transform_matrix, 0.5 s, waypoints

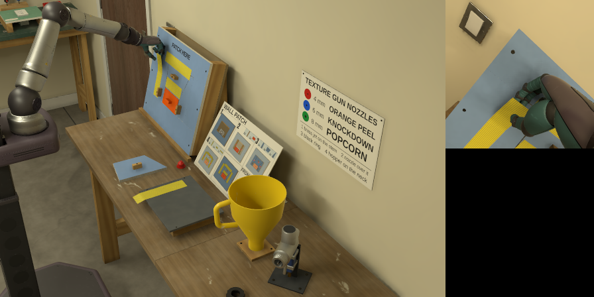R 719 313 325, 33 2 -94, 94 10 33, 16, tips 15 32 124, 24 63 126, 6 62 125, -10 41 64, -22 40 58. Base. Camera -216 -1934 1334, 42 74 -53, 87 -49 1
matrix: -0.102 0.937 0.334 0.719 0.995 0.102 0.017 0.313 -0.018 0.334 -0.942 0.325; gripper: 0.016; thumb: 0.015 0.032 0.124; index: 0.024 0.063 0.126; middle: 0.006 0.062 0.125; ring: -0.010 0.041 0.064; little: -0.022 0.040 0.058
base: 0.000 0.000 0.000

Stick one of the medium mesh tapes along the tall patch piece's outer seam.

matrix: -0.103 0.934 0.343 0.723 0.995 0.101 0.024 0.313 -0.012 0.344 -0.939 0.352; gripper: 0.015; index: 0.024 0.061 0.125; middle: 0.006 0.062 0.126; ring: -0.010 0.040 0.066; little: -0.021 0.039 0.060
